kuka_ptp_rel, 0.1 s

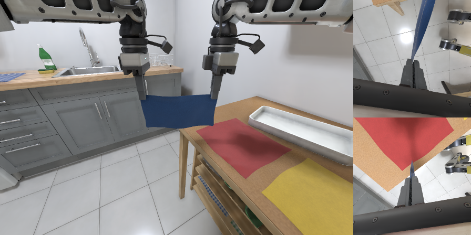R joints 134 29 -118 79 -53 95 -43, 474 -174 190, 0 0 -100, -99 10 0, 2. L joints 129 8 -117 61 -47 94 -51, 499 54 189, -1 0 -100, -100 10 1, 2. Torso joints 229. Base. Head -7 31. Camera 129 -10 325, 85 -10 -52, -12 -99 0

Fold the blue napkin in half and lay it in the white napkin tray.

R: PTP_REL {A1 0.02, A2 0.14, A3 -0.01, A4 0.08, A5 -0.03, A6 -0.01, A7 -0.04}
R: GRIP(5.1)
L: PTP_REL {A1 -0.02, A2 -0.10, A3 0.05, A4 -0.09, A5 -0.02, A6 0.08, A7 -0.18}
L: GRIP(0.0)
SET_base({forward 8.6, left 0.1, turn_left -3.30})
